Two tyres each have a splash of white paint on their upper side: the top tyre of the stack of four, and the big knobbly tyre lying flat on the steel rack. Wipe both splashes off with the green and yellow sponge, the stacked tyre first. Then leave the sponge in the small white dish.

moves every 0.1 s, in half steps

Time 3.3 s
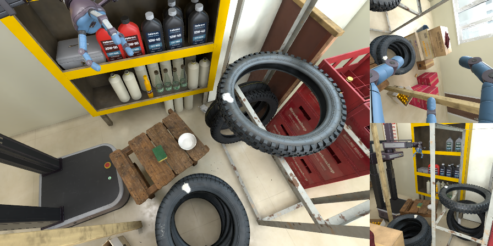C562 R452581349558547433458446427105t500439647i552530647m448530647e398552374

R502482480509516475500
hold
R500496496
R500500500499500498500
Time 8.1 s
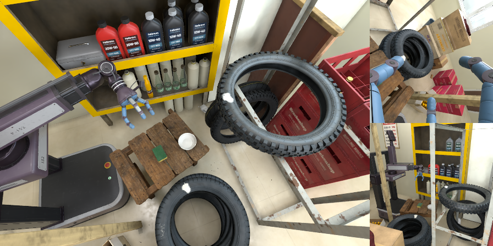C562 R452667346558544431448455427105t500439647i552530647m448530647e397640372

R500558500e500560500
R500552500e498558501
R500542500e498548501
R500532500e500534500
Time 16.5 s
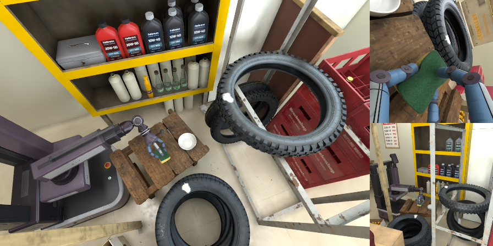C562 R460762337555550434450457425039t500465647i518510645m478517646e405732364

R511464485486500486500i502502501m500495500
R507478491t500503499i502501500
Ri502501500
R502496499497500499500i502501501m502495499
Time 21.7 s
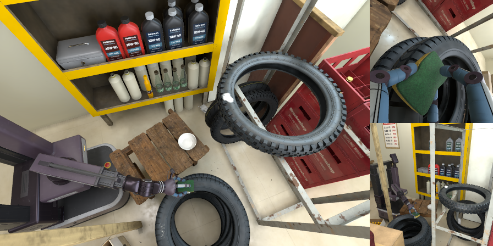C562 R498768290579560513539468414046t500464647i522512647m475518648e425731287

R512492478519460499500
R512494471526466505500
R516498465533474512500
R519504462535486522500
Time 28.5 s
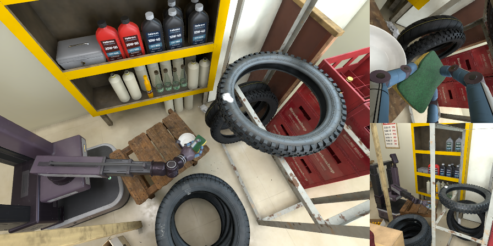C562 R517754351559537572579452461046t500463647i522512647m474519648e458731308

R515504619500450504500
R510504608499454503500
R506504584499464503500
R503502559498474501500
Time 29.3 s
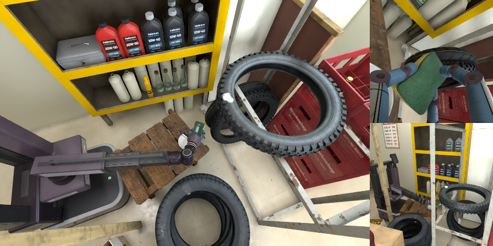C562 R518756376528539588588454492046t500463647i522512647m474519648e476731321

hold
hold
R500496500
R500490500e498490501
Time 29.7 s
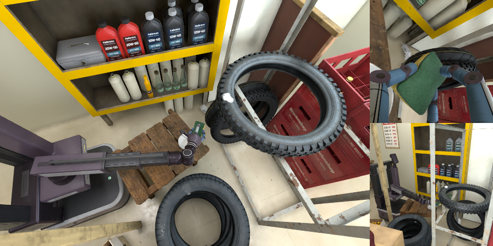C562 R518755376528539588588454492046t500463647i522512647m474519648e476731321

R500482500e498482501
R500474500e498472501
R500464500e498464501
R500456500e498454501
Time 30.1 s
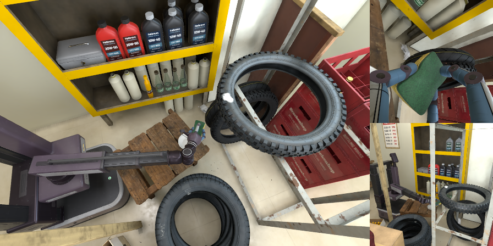C562 R518753376528539588588454492046t500463647i522512647m474519648e476728321

R500446500e498448501
R500438500e497444499
R500430500e497440499
R500426500e497440497
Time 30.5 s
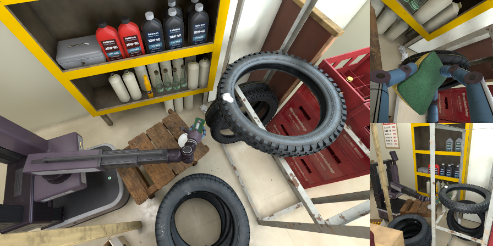C562 R518743376528539588588454492046t500463647i522512647m474519648e476719321

R500430500e497440499
R500432500e497440499
R500434500e498440501
R500434500e497440499
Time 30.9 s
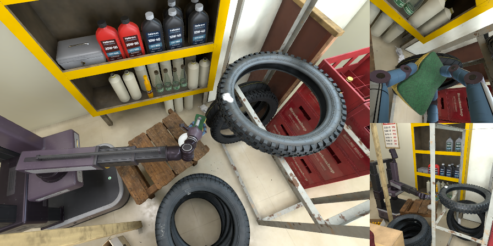C562 R518732376528538588588453492046t500463647i522512647m474519648e476709320

R500434500e497440499
R500434500e498440501
R500434500e498440501
R500434500e498440501
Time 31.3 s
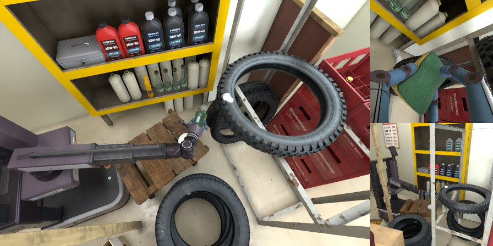C562 R518723376528538588588453492046t500463647i522512647m474519648e476699320

R500434500e498440501
R500434500e497440499
R500434500e497440499
R500436500e498440501
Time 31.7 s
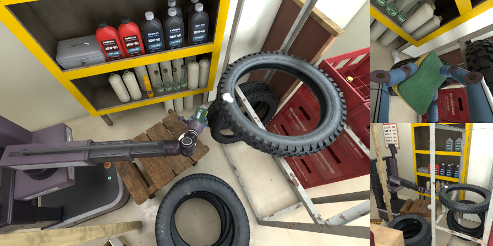C562 R518712376528538588588453492046t500463647i522512647m474519648e476689320

R500436500e498440501
R500434500e498440501
R500434500e497440499
R500432500e497440499
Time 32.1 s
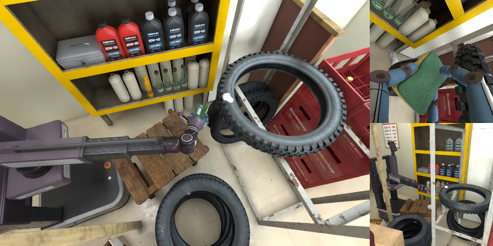C562 R518702376528538588588453492046t500463647i522512647m474519648e476679320

R500432500e497440499
R500434500e497440499
R500434500e498440501
R500436500e498440501
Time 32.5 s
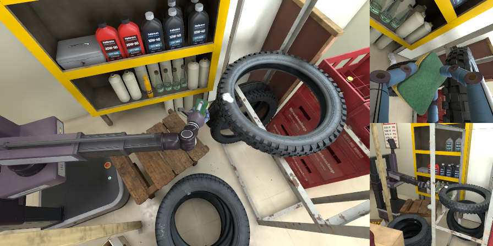C562 R518692376528537588588453492046t500463647i522512647m474519648e476669320

R500436500e498440501
R500436500e498440501
R500434500e498440501
R500434500e498440501
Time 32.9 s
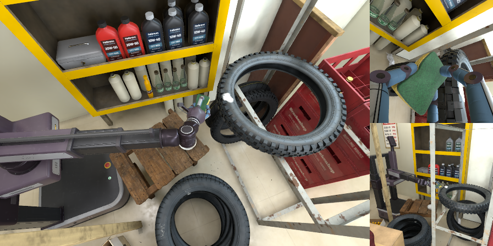C562 R518682376528538588588453492046t500463647i522512647m474519648e476659320

R500432500e497440499
R500434500e497440499
R500436500e498440501
R500434500e498440501
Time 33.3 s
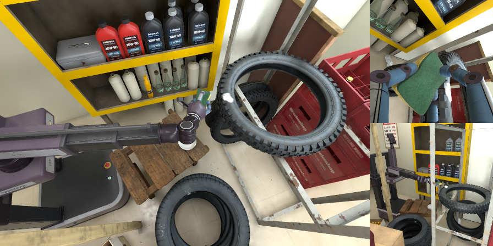C562 R518672376528538588588453492046t500463647i522512647m474519648e476649320

R500436500e498440501
R500440500e498440501
R500446500e499440503
R500456500e499448503
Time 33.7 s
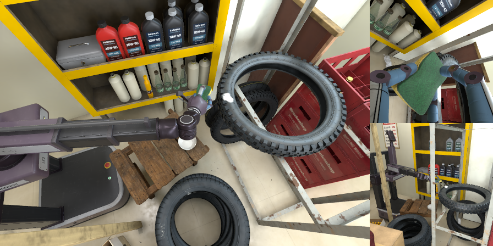C562 R518664376528538588588453492046t500463647i522512647m474519648e476639321

R500466500e499462503
R500476500e498476501
Re498486501
hold
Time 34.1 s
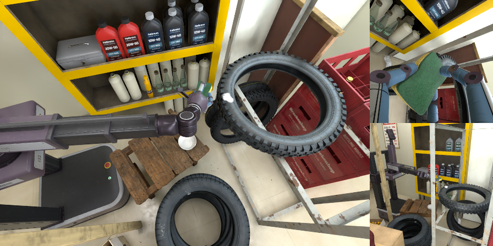C562 R518658376528539588588454492046t500463647i522512647m474519648e476634321

hold
hold
R519502503498500501500
R540506507496500502500
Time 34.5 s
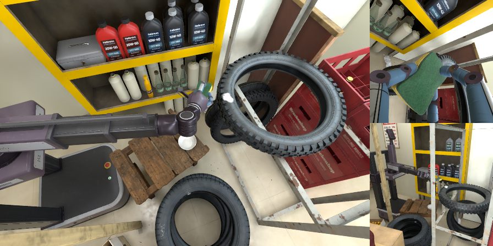C562 R518658376528539588588454492046t500463647i522512647m474519648e476634321

R578512516493500503500
R608518520491500504500
R632520526489500505500
R639522527487502505500
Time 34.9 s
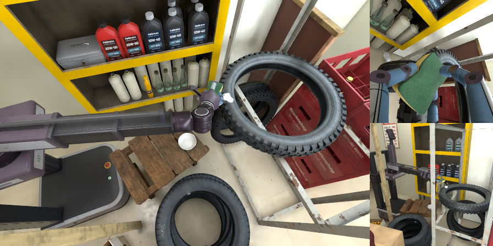C562 R533660379527543586589455494046t500463647i522512647m474519648e492634324

R627526530486502508500
R605532528484500509500
R567538522480500510500
R536542513479500511500
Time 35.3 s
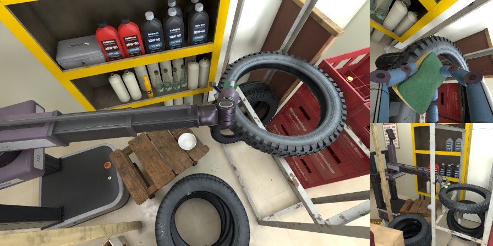C562 R552665384525552582591459498046t500464647i522512647m474519648e511633331

R512534504480500508500
R504526498485500506500
R501516497491500504500
R500512500494500502500
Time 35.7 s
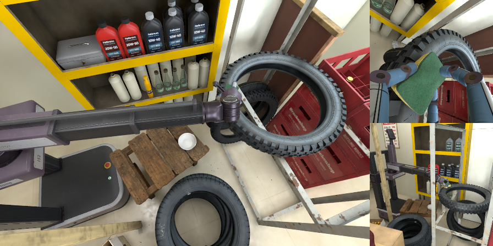C562 R553670384523560577593463502046t500463647i522512647m474519648e514633334

R499508507496500502500
R498504512496500502500
R499504513496500502500
R499504509
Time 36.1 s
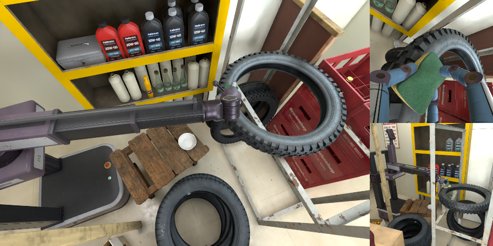C562 R553671385522562576593464502046t500463647i522512647m474519648e515634335

R500504500496500500500
R501504491
R502506488496500502500
R502506488
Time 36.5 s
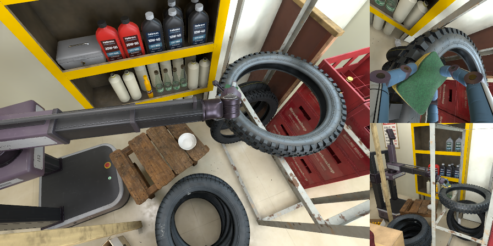C562 R553672385522563574593464503046t500464647i522512647m475519648e515633336

R505506491497498503500
R509506490499498507500
R515506485499494513500
R523506482501492519500
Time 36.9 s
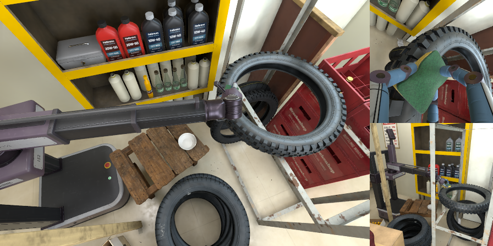C562 R554673384519565574594467504046t500463647i522512647m475519648e517633335

R526506500500490522500
R527506523501488523500
R526506541499490524500
R526506541499490524500
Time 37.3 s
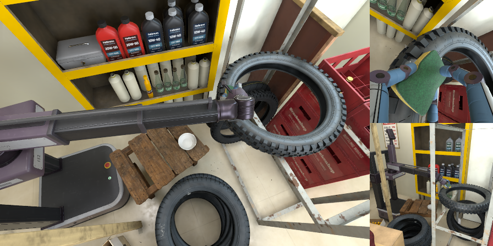C562 R557674385507566575597479510046t500463647i522512647m475518648e529633336

R527506517497494525500
R528506489497498523500
R527508471496504521500
R525508470496508517500
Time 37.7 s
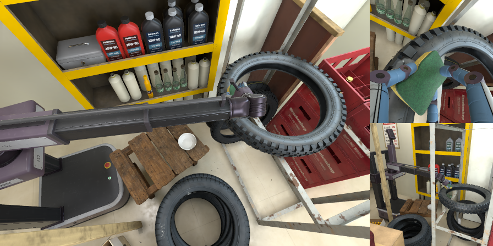C562 R561675385496567574599493512046t500463647i522512647m475518648e539633337

R516506498496510512500
R508504525497510508500
R501502534
R497500523499502498500
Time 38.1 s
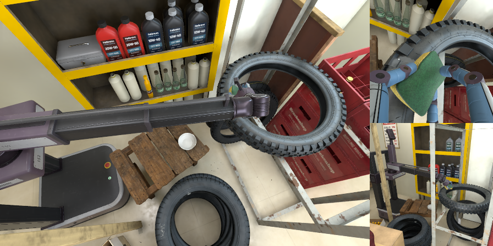C562 R563676386496569572600499507046t500463647i522512647m475518648e541633339

R493498494503494492500
R490494470505490485500
R483494470507488480500
R477492486505488476500
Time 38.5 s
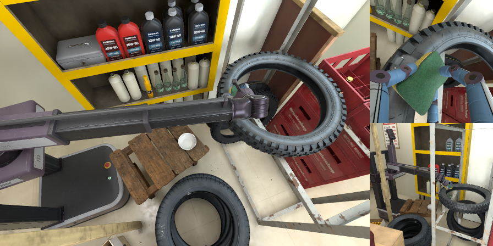C562 R562675384497568574599493510046t500463647i522512647m475519648e539633336

R469492515506492472500
R462492535503496471500
R460494534502498469500
R461494516502500467500
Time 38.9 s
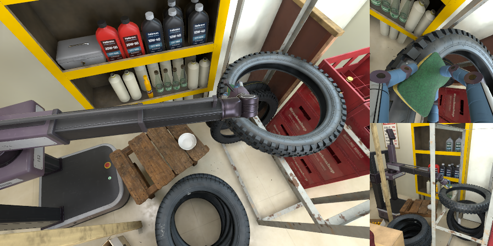C562 R557674387505566575597478513046t500464647i522512647m475520648e529633338

R465496482500500468500
R467496457498498468500
R472498458496496469500
R473500477495490472500
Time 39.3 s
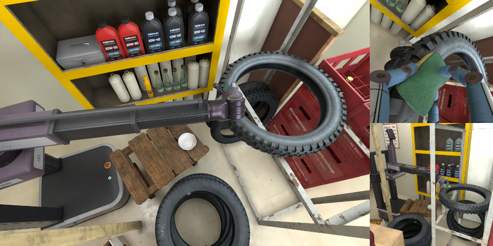C562 R552673383516565574591461514046t500465647i522512647m475520648e518633334

R475502513494484474500
R477502538495478478500
R480502545495476483500
R484502535497476486500
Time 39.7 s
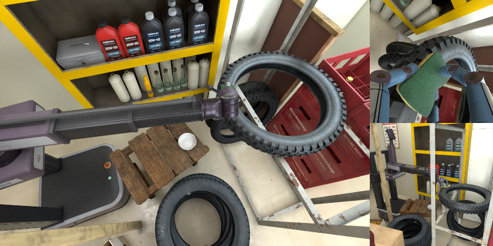C562 R549673385518565574584451523045t500465647i522512647m475520648e514633337

R492500501500482494500
R497496471504486498500
R498486458511490506500
R496472463519492509500
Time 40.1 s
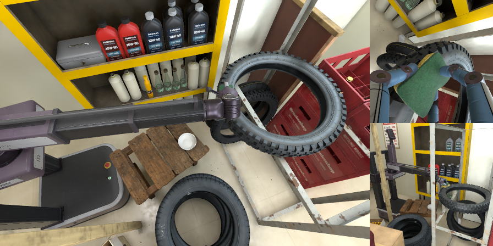C562 R548673384512564576580448531046t500465647i522512647m474519648e516633335

R498456479529494514500
R500446496535496518500
R498448505533506517500
R490460513526518515500
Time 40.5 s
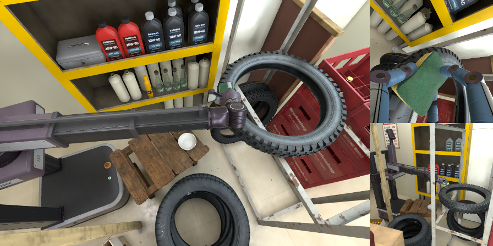C562 R547665382505551586584451524047t500463647i522512647m474519648e519634327

R473476513515532509500
R461488510507542506500
R451496501501548502500
R446500494499550503500
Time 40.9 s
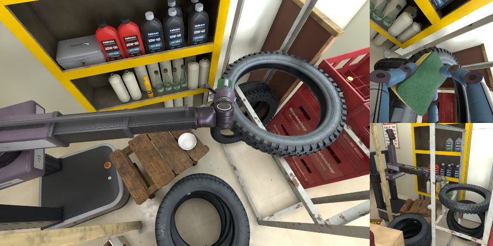C562 R543662384521546586588454504047t500463647i522512647m474519648e505634329

R442502485498552501500
R441504477499552503500
R438504469498552501500
R435502464501552502500
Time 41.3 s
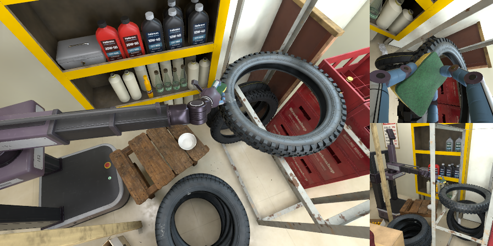C562 R534663381544548576587455479047t500463647i522512647m474519648e482633331

R432502457501552502500
R427502450501552502500
R424504442501550502500
R418504438499550503500
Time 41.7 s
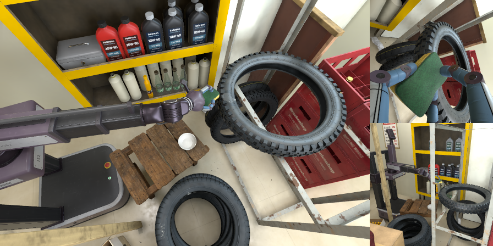C562 R523663373563548561577456455047t500463647i522512647m474519648e460633331

R414504434501550502500
R413502432500548500500
R425502440500542500500
R443502452500532500500
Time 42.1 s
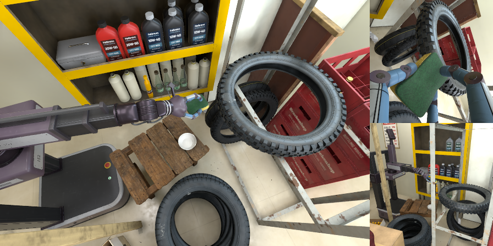C562 R511663363575549544565456438047t500463647i522512647m474519648e438633331

R466502471
hold
hold
hold
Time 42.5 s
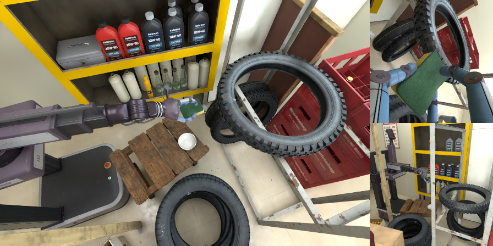C562 R506663358579549536558457431047t500463647i522512647m474519648e432633331

hold
R500502500
R500506500
R500514500e498516501
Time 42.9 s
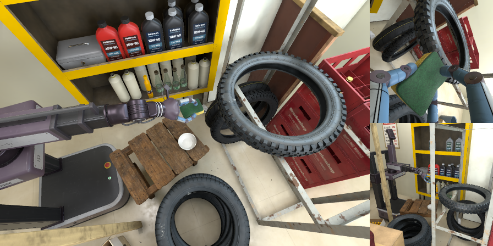C562 R506664358579549536558457431047t500463647i522512647m474519648e432634331

R500524500e499524503
R500534500e499534503
R500544500e499544503
R500552500e501550502
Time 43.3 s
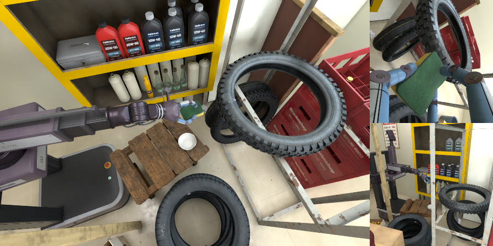C562 R506667358579549536558456431047t500463647i522512647m474519648e432638331

R500562500e501556502
R500570500e503558503
R500574500e503560503
R500572500e503560503
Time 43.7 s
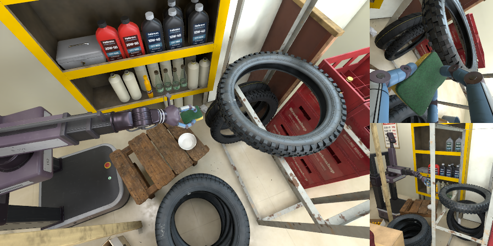C562 R506679358579550536559457431047t500463647i522512647m474519648e433648331

R500566500e501560502
R500566500e501560502
R500564500e499560503
R500564500e501560502
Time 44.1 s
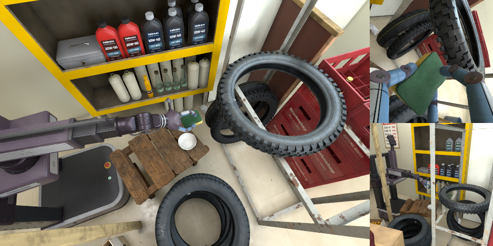C562 R506689358579551535559457431047t500463647i522512647m474519648e433658331

R500568500e501560502
R500568500e501560502
R500566500e501560502
R500564500e501560502
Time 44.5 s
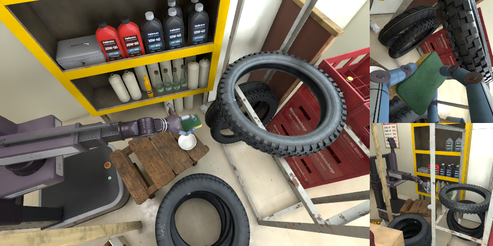C562 R506699358579551535559457431047t500463647i522512647m474519648e433668331

R500564500e501560502
R500566500e501560502
R500568500e501560502
R500568500e501560502
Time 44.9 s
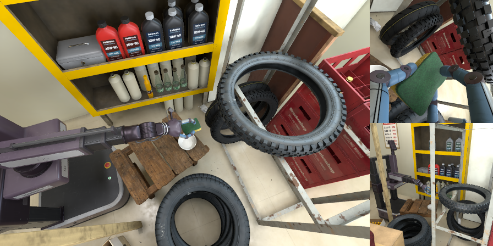C562 R506707358579550535559457431047t500463647i522512647m474519648e433678331

R500568500e501560502
R500566500e501560502
R500566500e501560502
R500566500e501560502
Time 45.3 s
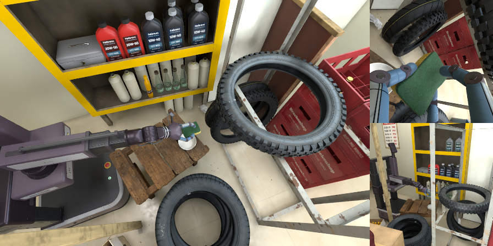C562 R506719358579551535559457431047t500463647i522512647m474519648e433688331

R500564500e500560500
R500566500e501560502
R500566500e501560502
R500568500e501560502
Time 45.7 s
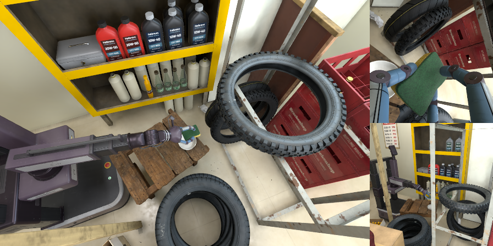C562 R506729358579551535559457431047t500463647i522512647m474519648e433698331

R500566500e501560502
R500566500e501560502
R500564500e500560500
R500566500e501560502
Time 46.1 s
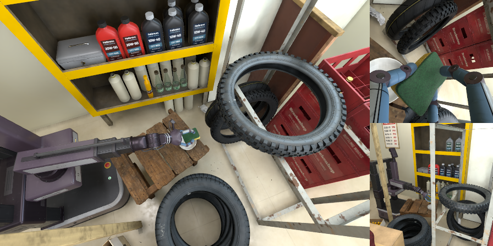C562 R506739358579551535559457431047t500463647i522512647m474519648e433708331

R500564500e500560500
R500560500e498560501
R500554500e496560500
R500544500e496550500
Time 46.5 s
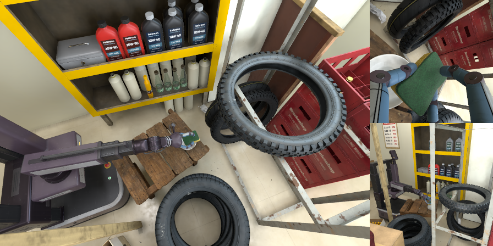C562 R506748358579550536558457431047t500463647i522512647m474519648e433718331

R500534500e497536499
R500522500e500522500
hold
hold
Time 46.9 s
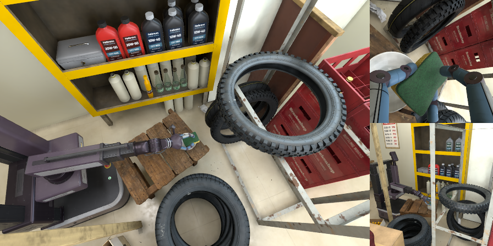C562 R506753358579549536558456431047t500463647i522512647m474519648e432723331

hold
hold
R494504502499500503500
R489508505
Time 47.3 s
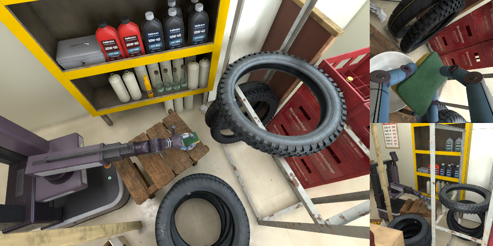C562 R506753358579549536558457431047t500463647i522512647m474519648e432723331

R480514510497500508500
R474522515494502511500
R475530517492502516500
R480536515491500519500
